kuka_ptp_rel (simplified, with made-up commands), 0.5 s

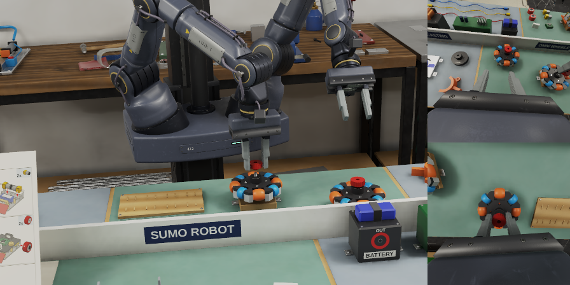R joints -28 52 -2 74 -19 64 -141, 527 10 101, 0 0 -100, -6 -100 0, 31. L joints 43 8 33 125 17 -1 131, 498 273 178, 75 -14 -65, -18 -98 0, 45. Torso joints 524. Base. Camera 1892 -384 717, -91 20 -37, 23 97 -5

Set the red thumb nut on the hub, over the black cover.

R: PTP_REL {A1 0.15, A2 0.35, A3 0.02, A4 0.24, A5 -0.15, A6 -0.50, A7 -0.08}
R: GRIP(27.1)
